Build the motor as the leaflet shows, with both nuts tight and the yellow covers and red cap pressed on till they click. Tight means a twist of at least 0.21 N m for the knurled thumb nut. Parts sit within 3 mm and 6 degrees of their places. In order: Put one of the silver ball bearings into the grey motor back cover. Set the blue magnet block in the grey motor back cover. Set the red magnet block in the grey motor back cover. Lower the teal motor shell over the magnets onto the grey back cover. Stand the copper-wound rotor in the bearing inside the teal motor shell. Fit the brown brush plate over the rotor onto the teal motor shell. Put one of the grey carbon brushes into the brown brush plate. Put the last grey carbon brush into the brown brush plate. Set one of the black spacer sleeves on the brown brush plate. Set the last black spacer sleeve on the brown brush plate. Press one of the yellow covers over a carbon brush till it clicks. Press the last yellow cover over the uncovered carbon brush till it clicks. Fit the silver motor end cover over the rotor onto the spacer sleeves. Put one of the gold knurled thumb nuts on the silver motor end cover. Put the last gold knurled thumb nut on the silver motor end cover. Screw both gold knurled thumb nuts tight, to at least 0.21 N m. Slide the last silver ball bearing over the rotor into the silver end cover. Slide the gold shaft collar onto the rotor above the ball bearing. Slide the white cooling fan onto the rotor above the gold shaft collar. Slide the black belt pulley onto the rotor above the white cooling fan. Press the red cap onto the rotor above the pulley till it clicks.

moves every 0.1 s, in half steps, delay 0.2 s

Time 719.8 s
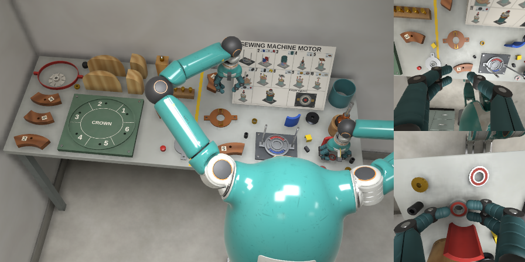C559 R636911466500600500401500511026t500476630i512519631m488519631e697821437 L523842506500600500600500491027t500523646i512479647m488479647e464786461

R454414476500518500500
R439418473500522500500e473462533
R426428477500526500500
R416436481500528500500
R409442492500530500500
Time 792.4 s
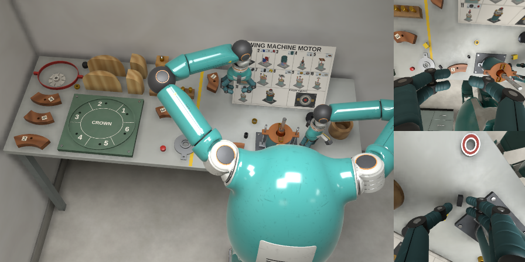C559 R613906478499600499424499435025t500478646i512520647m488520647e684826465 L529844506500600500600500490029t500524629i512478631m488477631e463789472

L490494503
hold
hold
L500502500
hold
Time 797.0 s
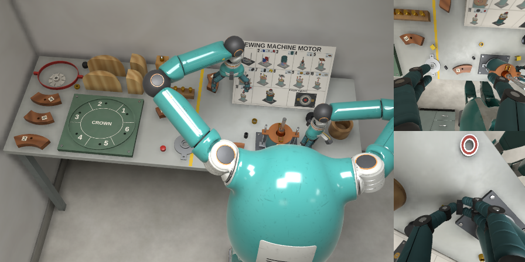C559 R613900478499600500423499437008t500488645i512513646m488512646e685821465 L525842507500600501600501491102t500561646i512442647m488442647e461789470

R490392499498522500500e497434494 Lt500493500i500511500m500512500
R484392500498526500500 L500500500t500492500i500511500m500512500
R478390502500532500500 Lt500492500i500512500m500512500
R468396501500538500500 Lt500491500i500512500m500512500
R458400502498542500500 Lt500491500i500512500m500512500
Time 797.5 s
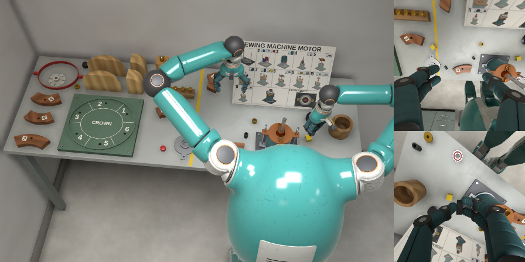C559 R610870478499600500411499454008t500488645i512513646m488512646e683803464 L525842507499600501600501491075t500551646i512458647m488460647e461789470

R448410503498544500500e451440515 Lt500491500i500512500m500512500
R444422504500544500500 Lt500490500i500512500m500511500
R450444503500536500500 Lt500488500i500506500m500505500
R464468502500522500500 Lt500488500i500505500m500504500
R482486502500510500500 Lt500487500
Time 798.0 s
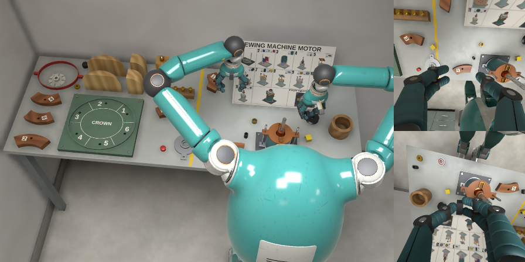C559 R598845479499600500400499492008t500488645i512513646m488512646e671789468 L525842507499600501600501491044t500537646i512476647m488477647e461789470

R496496500500504500500 Lt500496499i500506499m500505499
Lt500486495i500512496m500512496
Lt500495498i500503499m500503499
Lt500487496i500506498m500506498
Lt500503502i500494502m500494502
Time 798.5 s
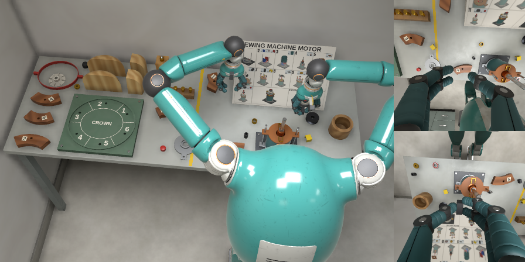C559 R594842480500600500400500500008t500488645i512513646m488512646e668787469 L525842507499600501600501491023t500523645i512483646m488483646e461789470

Lm500494502 B499502500
B495509500
B490517500
B486524501
R492498497 Li500499500 B485526501
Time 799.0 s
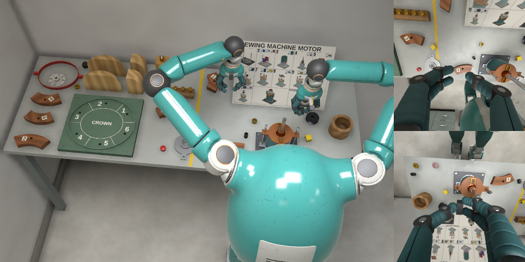C559 R593843479499600500400499499008t500488645i512513646m488512646e664788467 L524842506499600500600501491023t500521645i512481646m488480646e458789468

B486523500
B490516500
B496507500
hold
hold
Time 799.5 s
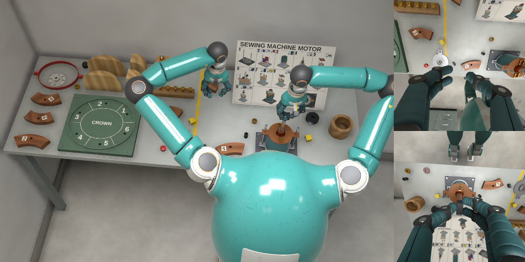C559 R579842473500600500400500499008t500488645i512513646m488512646e653788462 L510842500500600501600500491024t500521645i512480647m488480647e447789463

hold
hold
hold
hold
hold
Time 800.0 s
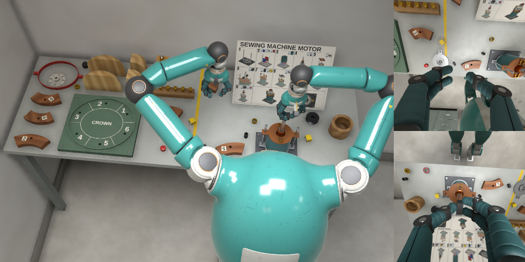C559 R580842473499600500400499499008t500488645i512513646m488512646e654788462 L511842500500600501600501491025t500521645i512480647m488480647e447789463

R500518500
R500538500
R500562500
R500580502
R500588502
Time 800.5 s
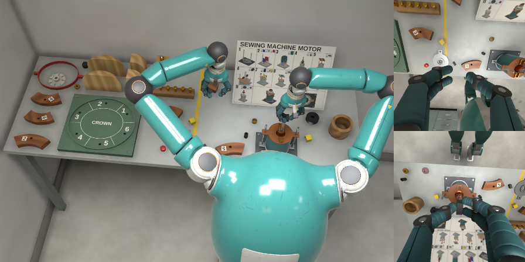C559 R580848473499600500400499499008t500488645i512513646m488512646e654792464 L511842500500600501600501491025t500521645i512480647m488480647e447789463

R500588500e499542514
R498582500e497542514
R500572500e497538512
R500556500e499530508
R500534500
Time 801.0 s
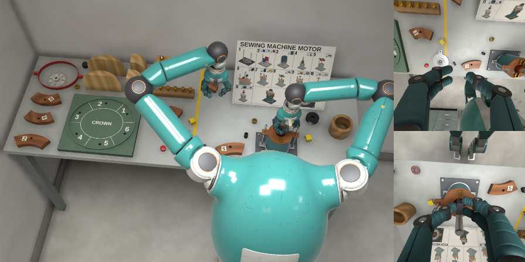C559 R579871473499600500400499499008t500488645i512513646m488512646e653804468 L511842500499600501600501491025t500521645i512480647m488480647e447789463

R500516500
hold
hold
hold
hold
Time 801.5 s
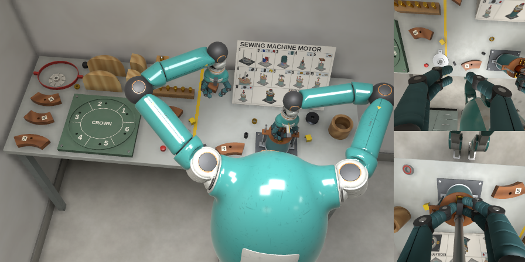C559 R579878473499600500400499499008t500488645i512513646m488512646e653806469 L511842500499600501600501491025t500521645i512480647m488480647e447789463

R500504498499496506500
R500510498499494512500
R502512502499496514500
R505510506499500514500
R505508506499500514500
R502506504499500512500
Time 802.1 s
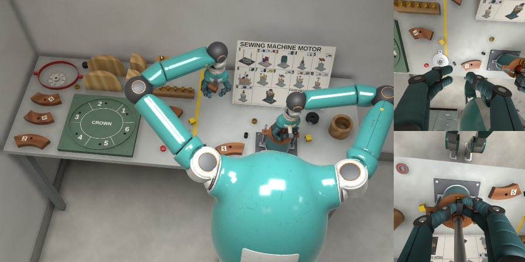C559 R579879473492600499400492496008t500488645i512513646m488512646e657809467 L511842500500600501600501491025t500521645i512480647m488480647e447789463

R500506502
hold
R502502500
hold
R504500500
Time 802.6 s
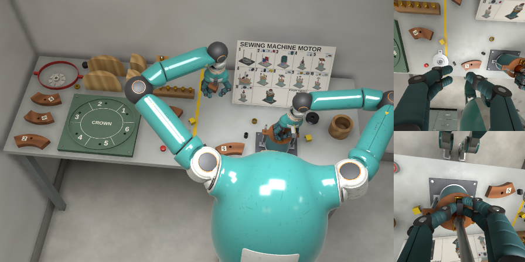C559 R580881474484599499401484497008t500488645i512513646m488512646e662811464 L511842500500600501600501491025t500521645i512480647m488480647e447789463

R504500500502500496500
R500502500501500490500
R494504501500500482500
R494506501500500480500
R496508498500500484500
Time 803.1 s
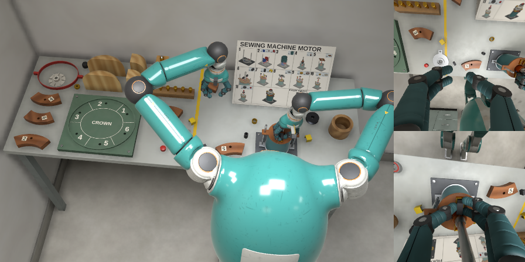C559 R580881474489599499401489497008t500488645i512513646m488512646e658810467 L511842500499600501600501491025t500521645i512480647m488480647e447789463

R498504498501500490500
R500504500
hold
hold
R500502498t500503499i500498499m500497499 L497520494500496500500
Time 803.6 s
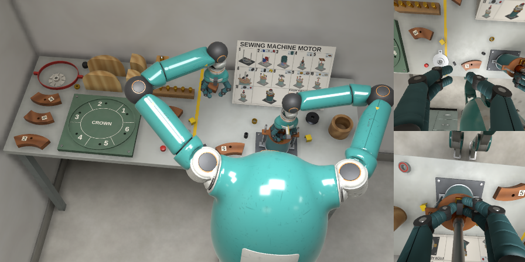C559 R579882474500600500400500497007t500488645i512512646m488512646e653809469 L511842500499600501600501491025t500521645i512480647m488480647e447789463

Rt500499500i500499500m500499500 L493544487500490500500
Rt500499500i500501500m500502500 L488572479500484500500
Rt500498500i500503500m500503500 L483590472500478500500
Rt500497500i500505501m500505500 L483600468500474498500
R500496500i500505501 L485602467500472498500
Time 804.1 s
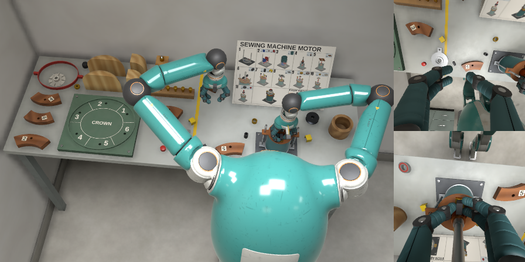C559 R579882474500600500400500497010t500486646i512513646m488512647e653809470 L509851498499600500600501498025t500521645i512480647m488480647e445792462

R500478500t500497500m500503500 L485600469500470500500e485524495
R502456500t500496500i500503500m500504500 L485602469500470500500
R511432493t500493500i500506500m500506500 L485600471500474500500
R527412487e531442469 L485602471500476500500
R551410483 L488596477500478498500
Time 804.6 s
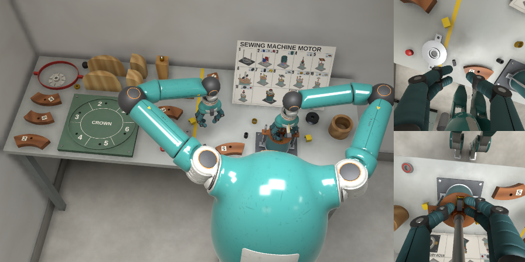C559 R580876474500600500400500496020t500481646i512518646m488518646e654804468 L504882489499600500596501526025t500521645i512480647m488480647e439802461

R570420481498500500500 L492586481502484498500
R587436485 L497566490500492500500
R596446492 L500542498
R599458504 L500520500
R602464518
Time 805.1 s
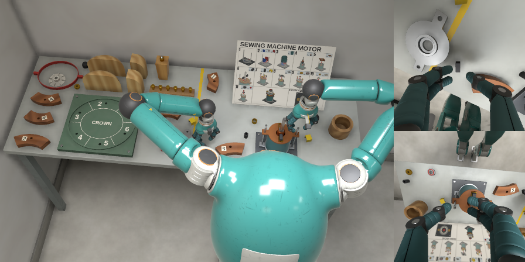C559 R598854469499600500400499497030t500476646i512523646m488523647e673794450 L502904484499600500592501540025t500521645i512480647m488480647e440812464

R600470534500500500500
R595476547e536500442
R587480564
R576482575
R564486580
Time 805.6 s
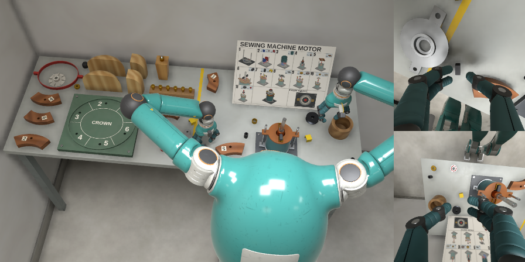C559 R624845477498600499400498497030t500476646i512523646m488523647e685795433 L502906484499600500592501540025t500521645i512480647m488480647e440813464

R550492575
R534494561
R518496540
R506498519
R501500506
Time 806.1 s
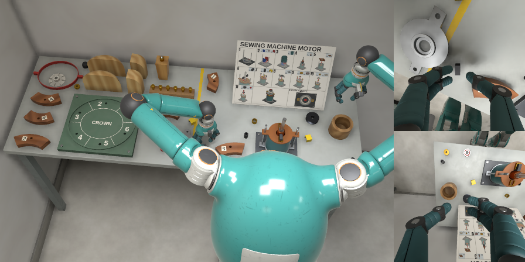C559 R639842496499600499400499497030t500476646i512523646m488523647e683797438 L502906484499600500592501540025t500521645i512480647m488480647e440813464

hold
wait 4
L502498500
hold
hold
hold
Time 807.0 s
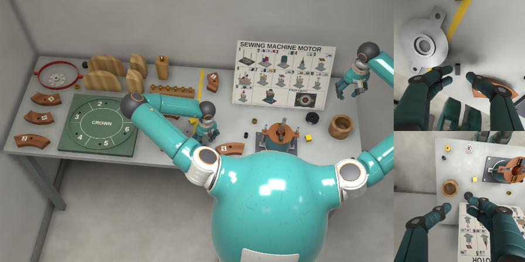C559 R639842497499600499400499497030t500476646i512523646m488523647e683797438 L502906484499600500592501540025t500521645i512480647m488480647e440813464

L500508500502496500500
L500518500502492500500
L502526500500494500500
L502528500e509512511
L500526500500498500500e507508509
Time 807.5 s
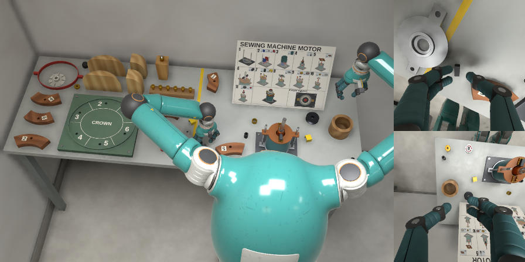C559 R639842497499600499400499497030t500476646i512523646m488523647e683797438 L502909484499600501590500543025t500521645i512480647m488480647e440815465

L500520500
L500512498
hold
hold
hold
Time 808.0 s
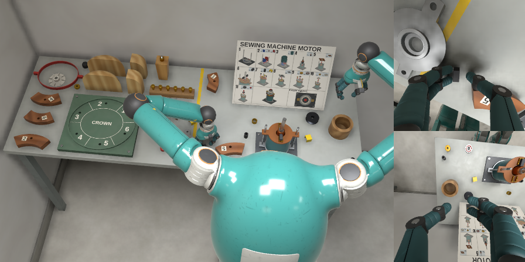C559 R639842497499600499400499497030t500476646i512523646m488523647e683797438 L502913484499600501590500544025t500521645i512480647m488480647e441817467

Lt500496500i500505500m500505500
hold
Lt500496500i500505500m500505500
Lt500496500i500505500m500505500
Lt500496500i500505500m500505500
Lt500496500i500505500m500505500
Lt500496500i500505500m500505500
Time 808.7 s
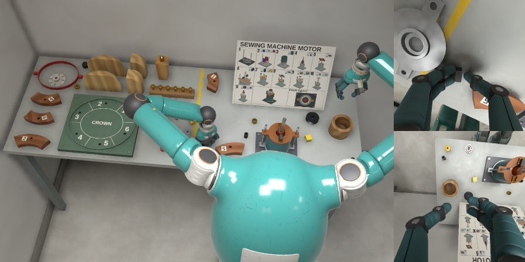C559 R639842497499600499400499497030t500476646i512523646m488523647e683797438 L502913484499600501590500544015t500517645i512485647m488485647e441817467

Lt500499499i500501499m500501499
Lt500496498i500503498m500503498
Lt500494497i500505497m500505497
Li500505498m500505498
hold
Lm500504499
hold
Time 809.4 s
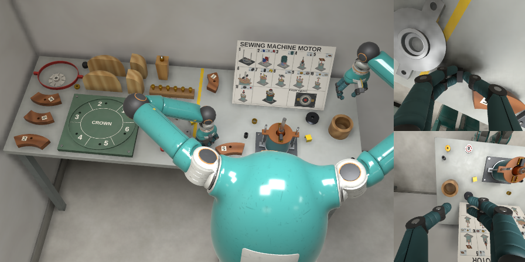C559 R639842497499600499400499497030t500476646i512523646m488523647e683797438 L502913484499600501590500544008t500514645i512489646m488489646e441817467

hold
L500482500
L500466502
L509460513500502500500
L525460524500506500500
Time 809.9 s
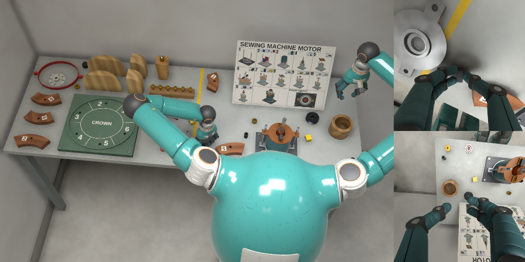C559 R639842498499600499400499497030t500476646i512523646m488523647e683797438 L502911484499600501590500544008t500514645i512489646m488489646e441816466

L544456540500510500500
L564452552500514502500
L578452552500518502500
L585452548500520500500e572484551
L589452541500520500500e575482547
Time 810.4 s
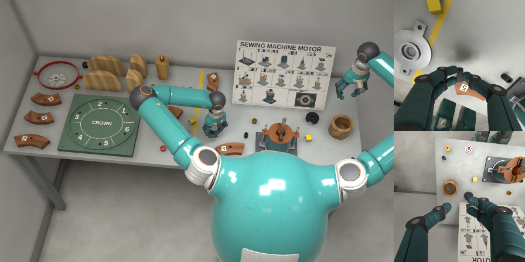C559 R639842497499600499400499497030t500476646i512523646m488523647e683797438 L516897495499600501594501534008t500514645i512489646m488489646e451811474

L592454533500520500500e577484542
L595456523500520500500e580486538
L596456514500522500500
L601454506500522500500
L600460496500522500500
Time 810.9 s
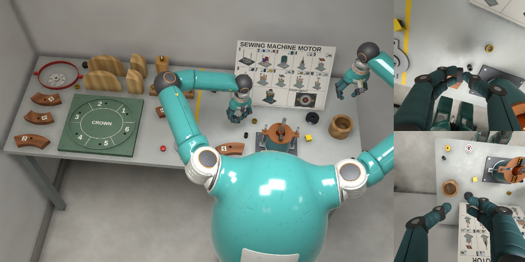C559 R639842497499600499400499497030t500476646i512523646m488523647e683797438 L542885503499600500599501515008t500514645i512489646m488489646e473807485

L599462484502520500500
L598464476502520500500
L595470466500518498500
L587478461500516498500e581486502
Re500496498 L569488465500512500500
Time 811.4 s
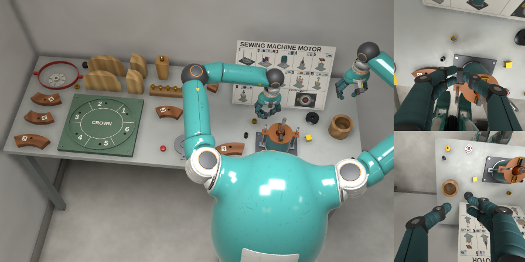C559 R639842497499600499400499497030t500476646i512523646m488523647e683797438 L569875498499600501600501496008t500514645i512489646m488489646e496804490

L545502471500508500500
L523514486
L506526495
L500518500
L500506500500502500500
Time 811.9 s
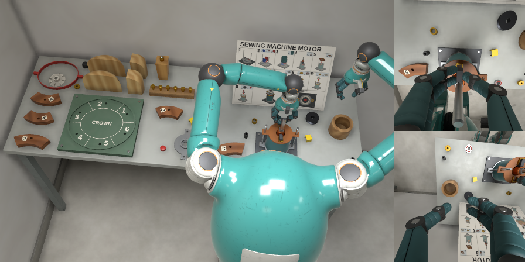C559 R639842497499600499400499497030t500476646i512523646m488523647e683796438 L580876492499600501599501489008t500514645i512489646m488489646e507804489

hold
hold
hold
L498508500499496506500
L498512498499494512500
L500512496501498514500
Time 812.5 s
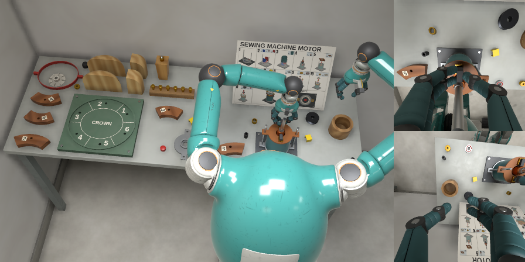C559 R639842497499600499400499497030t500476646i512523646m488523647e683796438 L580877492499600501599501489008t500514645i512489646m488489646e508804489

L501508494503500514500
L501508494503500514500
L504508496501500512500
hold
L502504500
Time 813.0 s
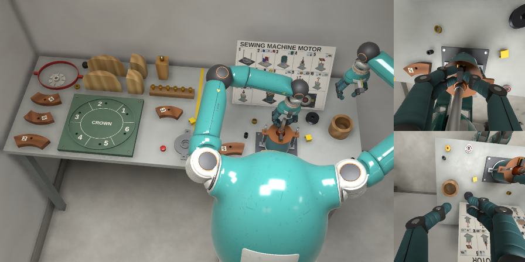C559 R639842497499600499400499497030t500476646i512523646m488523647e683796438 L580880490486599502599514491008t500514645i512489646m488489646e516805488

hold
L502502500
L504502500
L504502500500500496500
L500502498499500488500
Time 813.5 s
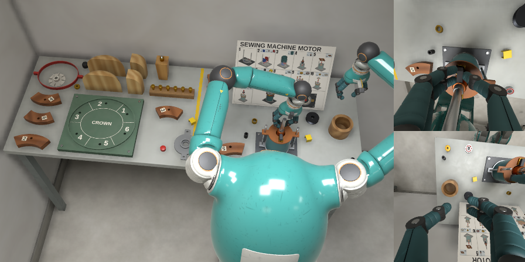C559 R639842497499600499400499497030t500476646i512523646m488523647e683796438 L580880490484599502598516491008t500514645i512489646m488488646e517805488

L496504500498500482500t500496498i500503499
L494506501498500482500t500497499i500502500
L494508501498500484500
hold
L498502500i500503499m500503499
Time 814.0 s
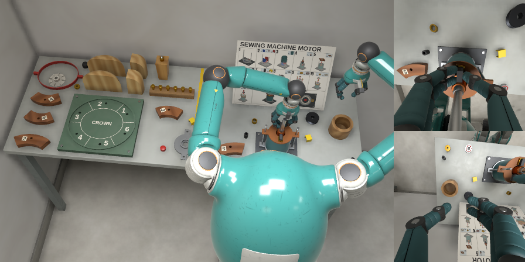C559 R639842497499600499400499497030t500476646i512523646m488523647e683796438 L580881491497600501599504491009t500514645i512488647m488488647e509807490

hold
hold
R507518489500502500500 Lt500497499i500502499
R514538476500506500500 Lt500499500i500501500m500501500
R522558464500510500500 Lt500501500i500499500m500499500
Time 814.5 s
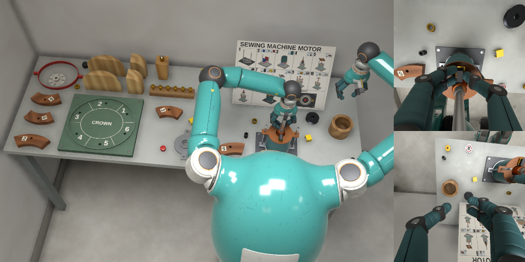C559 R639842497499600499400499497030t500476646i512523646m488523647e683796438 L579882491499600500600501491009t500514645i512488647m488489647e508807490

R528574455500514500500 Lt500502500i500497500m500498500
R531584449500516500500 Lt500503500i500496500m500496500
R531584449500518500500 L500496500t500504500i500496500
R531584449500520500500 L500480500t500502500i500496500m500496500
R531586449500520500500 L498460500t500502500i500495500m500495500
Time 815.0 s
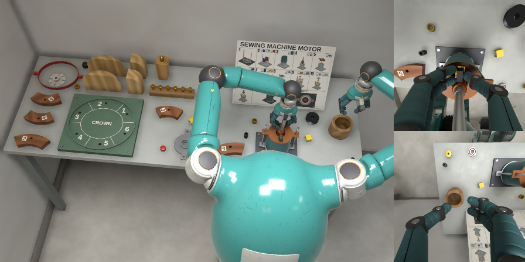C559 R646861486499600500400499509030t500476646i512523646m488523647e691802424 L579882491499600500600501491015t500517645i512485647m488486647e508807490

R531586449500518500500 L490434503t500505500i500493500m500493500
R531586449500518500500 L480414504
R529586453500516500500 L460412506498498500500i500497500
R528588455500516500500 L439420508t500502500
R522584462500512500500 L421432512
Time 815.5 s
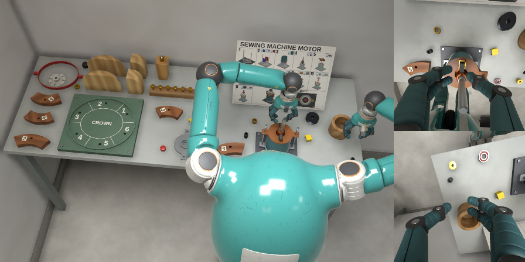C559 R654885472500600500404500526030t500476646i512523646m488523647e695805412 L576866491499600501600501491028t500523645i512478647m488478647e501797488

R517574470500510500500e502510496 L411444513e453486491
R511558485 L405456514e409476475
R504538498 L399466514
R500518500 L399468516
L397478516
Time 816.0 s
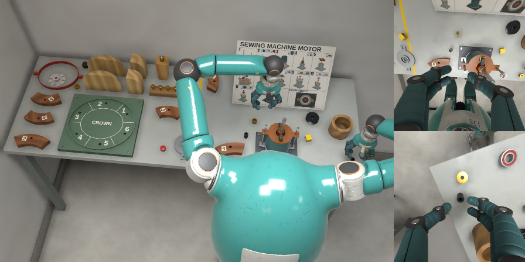C559 R659904464499600500406499535030t500476646i512523646m488523647e696807411 L556851494499600500600501491030t500524645i512477647m488477647e483792484

L397480516
R500498500 L399484514
L405486514
L415488513e441496454
L437492510e458496464
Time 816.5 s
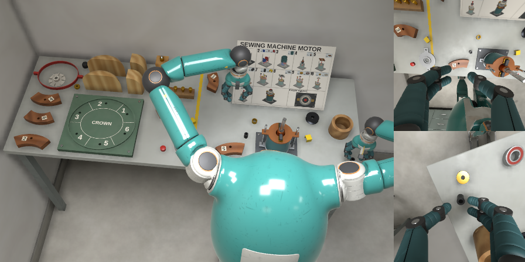C559 R659906464499600500406499535030t500476646i512523646m488523647e696808412 L525844498500600500600500491030t500524645i512477647m488477647e454792471

L458494506
L480498504
hold
hold
hold
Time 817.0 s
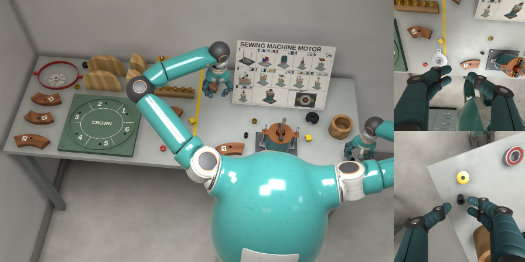C559 R659906464499600500406500535030t500476646i512523646m488523647e696808412 L512842500499600500600501491030t500524645i512477647m488477647e448791466

R498516500 L500500500
R498532500
R498536500
R500532500
R500520500
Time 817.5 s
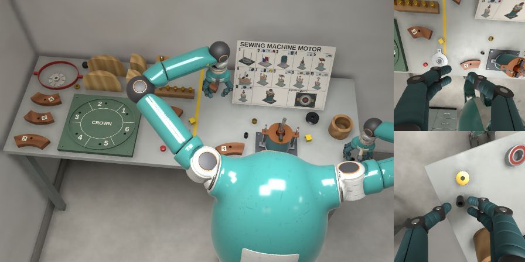C559 R659909464499600500406500535030t500476646i512523646m488523647e696810413 L512842500499600500600501491030t500524645i512477647m488477647e448791466

hold
hold
Rt500505500i500497500m500496500
Ri500496500m500495500
Rt500505500i500496500m500495500
Rt500505500i500496500m500495500
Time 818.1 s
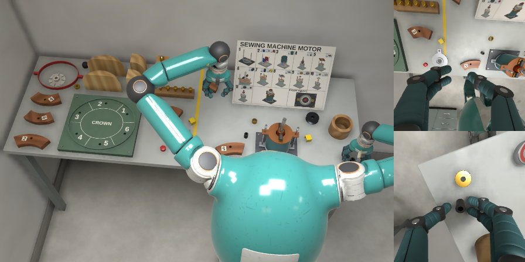C559 R659913464499600500406500535028t500477646i512523646m488522647e696813415 L512842500499600500600501491030t500524645i512477647m488477647e448791466

Rt500505500i500496500m500495500
Rt500505500i500496500m500495500
Rt500505500i500496500m500495500
Rt500505500i500496500m500495500
Rt500501500i500499500m500495500
